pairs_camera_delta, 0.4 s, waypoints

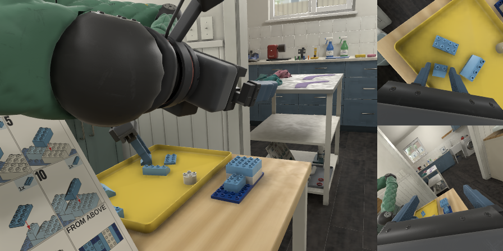R 52 -69 420, 56 -12 82, 78 40 -47, 110. L -119 82 885, 51 82 27, 15 23 -96, 46. Base. Camera 314, -7 -97 -24

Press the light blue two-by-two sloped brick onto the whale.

R: position x=+0 y=+0 z=+0 rotation rx=+0.1 ry=+0.0 rz=+0.1 | L: position x=+1 y=+4 z=+0 rotation rx=-0.1 ry=+0.0 rz=-0.1 grip=-41 | base forward=+0 left=+0 turn_left=+0.0
